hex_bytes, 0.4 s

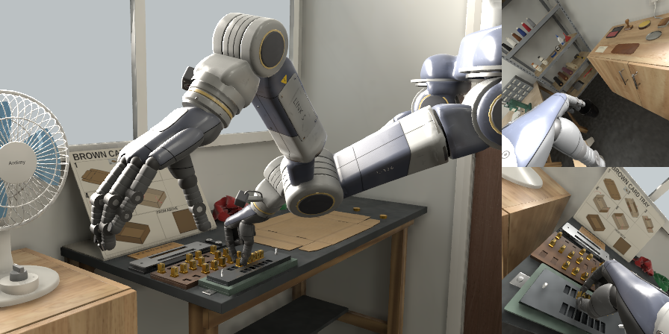R -24 362 1104, -1 100 3, -73 -3 68, 3, tips 15 33 125, 16 58 126, 7 45 62, -10 43 56, -22 42 51. L -106 143 541, 0 100 0, 85 0 52, 96, tips 15 12 123, 21 -106 124, 4 -106 125, -13 -107 122, -28 -104 102. Base. Camera 406, 0 13 99, 100 -1 0

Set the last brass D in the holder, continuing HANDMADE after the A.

7FE8027BD800800800EB67FC7E47FC7F98297FA8007FA83B7FA7EC8348037ED820800800800800800800000800800800800800800800800800800800800800800800800800800
